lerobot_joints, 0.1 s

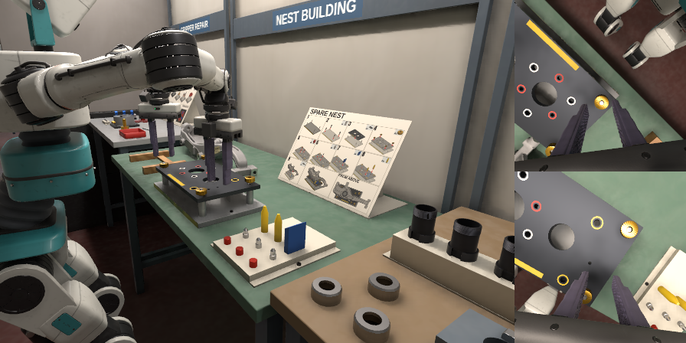R joints 108 49 -109 109 -80 82 30, 434 -224 98, -1 0 -100, 46 -89 0, 44. L joints 110 30 -104 117 -77 79 -40, 364 86 113, 0 0 -100, -83 56 0, 44. Torso joints 328. Base. Camera 98 -1013 384, 48 83 -30, 87 -50 0
{"right_j1.pos": 108.5, "right_j2.pos": 49.2, "right_j3.pos": -109.0, "right_j4.pos": 109.3, "right_j5.pos": -79.9, "right_j6.pos": 81.8, "right_j7.pos": 30.0, "right_grip.pos": 34, "left_j1.pos": 109.6, "left_j2.pos": 29.8, "left_j3.pos": -103.8, "left_j4.pos": 117.4, "left_j5.pos": -76.6, "left_j6.pos": 78.9, "left_j7.pos": -39.6, "left_grip.pos": 34, "t1.pos": 328.3, "forward.pos": 0.0, "left.pos": 0.0, "turn_left.pos": 0.0}

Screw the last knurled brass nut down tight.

{"right_j1.pos": 106.7, "right_j2.pos": 45.8, "right_j3.pos": -107.8, "right_j4.pos": 101.3, "right_j5.pos": -80.0, "right_j6.pos": 82.4, "right_j7.pos": 16.3, "right_grip.pos": 3, "left_j1.pos": 110.1, "left_j2.pos": 29.5, "left_j3.pos": -104.1, "left_j4.pos": 115.9, "left_j5.pos": -76.0, "left_j6.pos": 79.0, "left_j7.pos": -31.9, "left_grip.pos": 3, "t1.pos": 328.4, "forward.pos": -0.1, "left.pos": -0.1, "turn_left.pos": 0.0}
